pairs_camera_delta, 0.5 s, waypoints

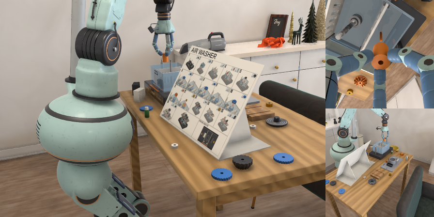R 12 -258 1628, 4 94 33, -32 -30 90, 21, tips 0 -18 146, 18 10 146, -15 9 146. Base. Camera 496, -4 -94 -34

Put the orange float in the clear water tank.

position x=+1 y=+30 z=+13 rotation rx=+0.3 ry=-0.5 rz=-0.2 grip=-15 thumb thumb_x=+0 thumb_y=+4 thumb_z=-2 index index_x=-5 index_y=-2 index_z=-2 middle middle_x=+3 middle_y=-3 middle_z=-2 | base forward=+0 left=+0 turn_left=+0.0
